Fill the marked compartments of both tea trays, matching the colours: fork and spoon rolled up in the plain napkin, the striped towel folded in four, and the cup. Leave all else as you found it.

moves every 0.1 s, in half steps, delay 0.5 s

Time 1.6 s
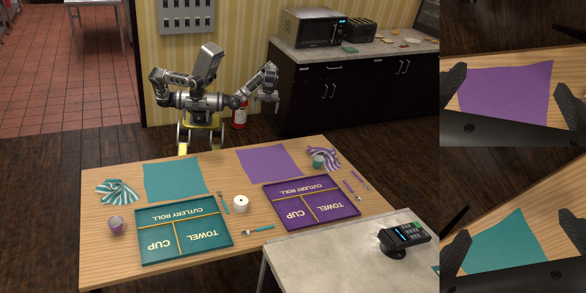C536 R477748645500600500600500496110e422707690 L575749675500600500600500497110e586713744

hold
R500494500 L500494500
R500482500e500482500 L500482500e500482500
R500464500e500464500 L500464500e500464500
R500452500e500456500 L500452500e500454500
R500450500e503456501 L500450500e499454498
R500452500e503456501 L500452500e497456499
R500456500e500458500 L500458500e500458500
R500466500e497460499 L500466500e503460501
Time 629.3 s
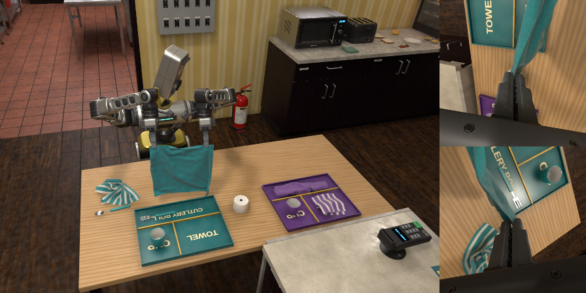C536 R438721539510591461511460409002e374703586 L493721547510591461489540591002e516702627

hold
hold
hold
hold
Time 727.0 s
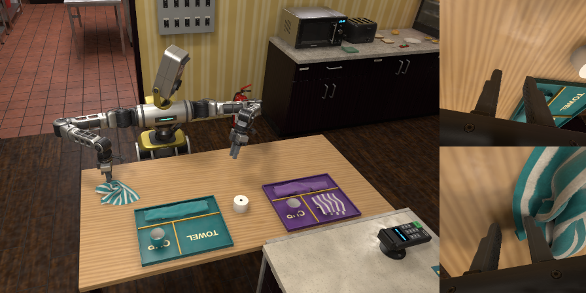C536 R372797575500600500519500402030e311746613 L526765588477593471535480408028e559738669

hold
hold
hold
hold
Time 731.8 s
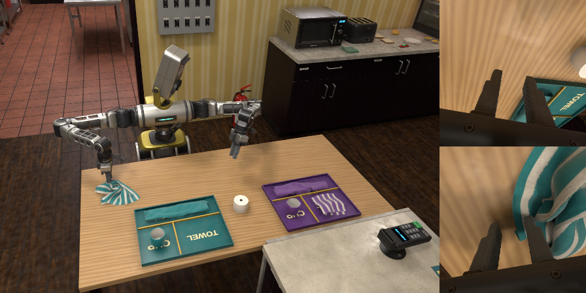C536 R372797575500600500518500402030e311746613 L526765588477593471535480408028e559738669

R502502495500500500494
R502502495
R501502493500500500494
R501502493
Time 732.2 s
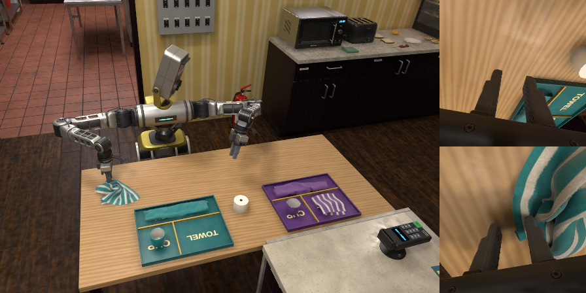C536 R372797575500600500518500402024e311746613 L526765588477593471535480408028e559738669

R501500493500500500496
R502500495
R502502495500500500497
R501502493
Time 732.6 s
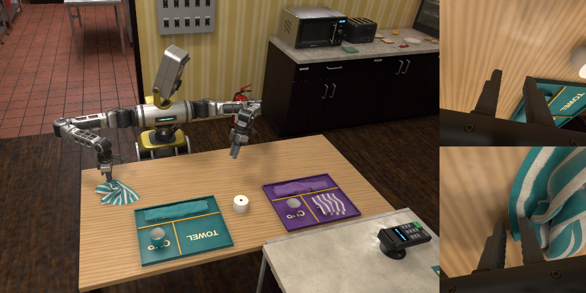C536 R372798573500600500518500402012e312745612 L526765588477593471535480408028e559738669

hold
hold
hold
R498508501502500499497
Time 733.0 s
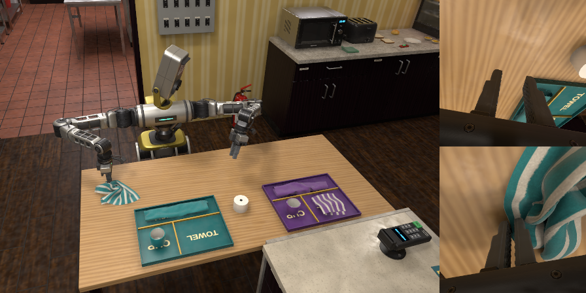C536 R373797572500600500518500402004e312745611 L526765588477593471535480408028e559738669

hold
hold
R499508503501500502504
hold
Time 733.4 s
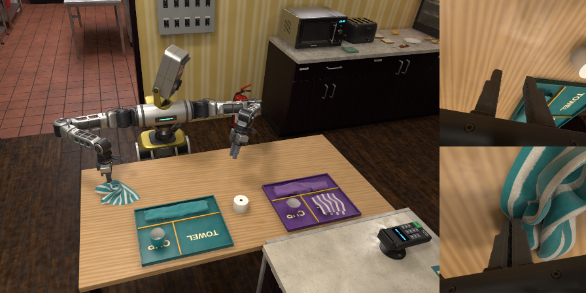C536 R373797571500600499518499402002e312745611 L526765588477593471535480408028e559738669

hold
hold
hold
hold
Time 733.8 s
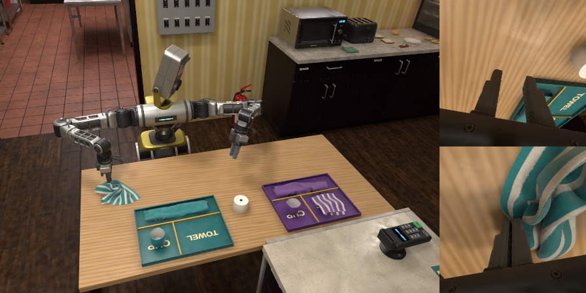C536 R373797571501600500518500402002e312745611 L526765588477593471535480408028e559738669

hold
hold
hold
hold
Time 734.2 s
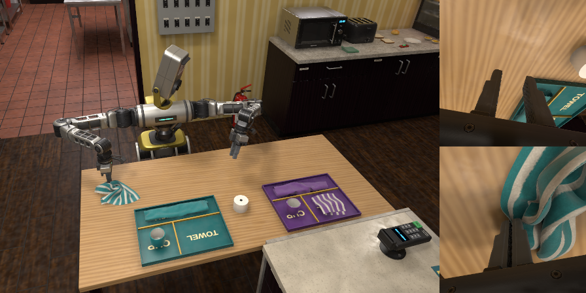C536 R373797571500600499519499402002e313745611 L526765588477593471535480408028e559738669

hold
hold
hold
hold
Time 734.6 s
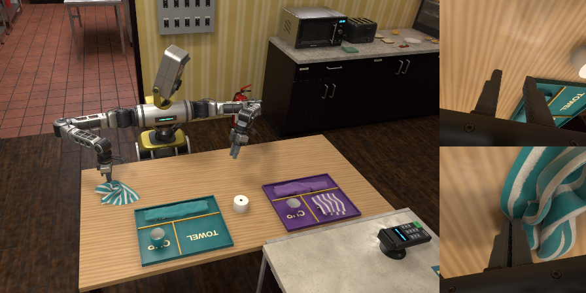C536 R373797571500600499519499402002e313745611 L526765588477593471535480408028e559738669

hold
hold
hold
hold
